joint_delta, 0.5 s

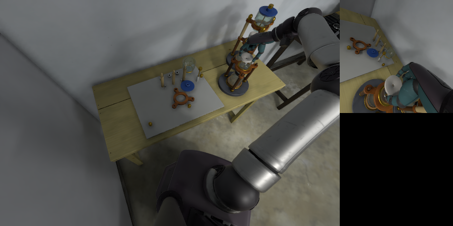R joints 24 57 37 48 6 75 -82, 687 16 237, 0 1 -100, 21 98 1, 36, tips 15 11 125, 15 80 125, 6 45 62, -10 43 56, -22 42 51. Torso joints 604. Camera 2 175 749, 42 16 -89, 36 -93 0

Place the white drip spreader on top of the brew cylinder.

R501520489474496493508485t501512499i501487498m500499501r500500500l501499501
